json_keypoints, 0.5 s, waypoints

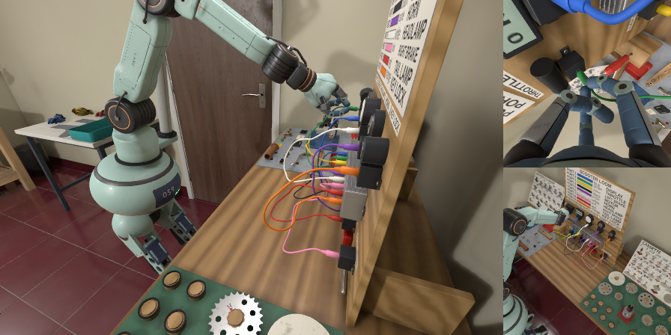R 652 191 1129, 70 50 -51, -72 49 -49, 15, tips 0 28 100, 9 2 143, -8 2 143. Base. Camera 658 -554 1305, -35 80 -48, 92 38 -4
{"arm": {"points": [568.6, 130.9, 1189.8, 664.8, 182.6, 1137.0, 640.0, 199.7, 1120.0], "thumb": [0.0, 28.2, 100.4], "index": [9.1, 2.1, 143.1], "middle": [-8.3, 1.6, 142.8]}, "base": [0.0, 0.0, 0.000]}

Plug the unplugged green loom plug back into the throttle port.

{"arm": {"points": [585.6, 129.6, 1189.6, 682.3, 180.8, 1137.2, 657.1, 198.4, 1119.8], "thumb": [0.0, 28.1, 100.4], "index": [-8.7, -3.5, 131.7], "middle": [9.7, -3.2, 130.8]}, "base": [-0.2, 0.0, 0.000]}
